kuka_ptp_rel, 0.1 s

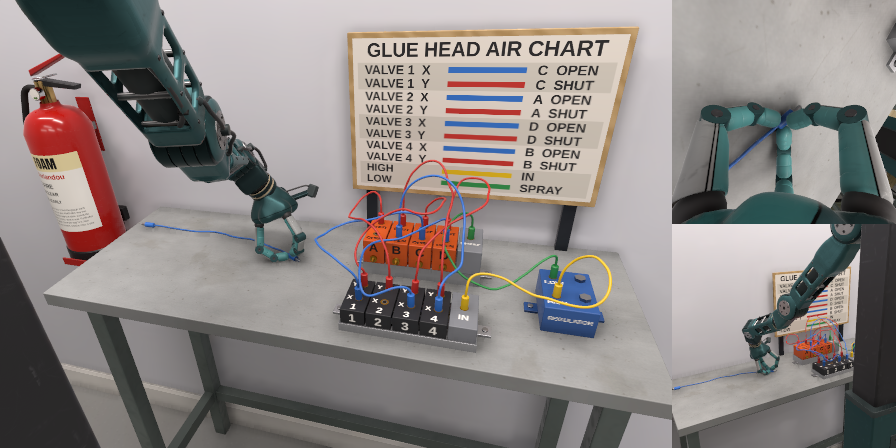R joints -22 36 33 -34 -52 -153, 527 87 3, -19 -39 -90, -97 -4 22, 10, tips 0 -13 136, 11 6 133, -12 7 136. Torso joints 826. Base. Camera -189 -326 534, 80 35 -48, 37 -93 -5

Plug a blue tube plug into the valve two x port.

PTP_REL {A1 -0.03, A2 -2.17, A3 5.94, A4 1.53, A5 -3.08, A6 -2.54}
GRIP(0.0)
SET_middle({middle_x 0.0, middle_y -1.1, middle_z -0.3})
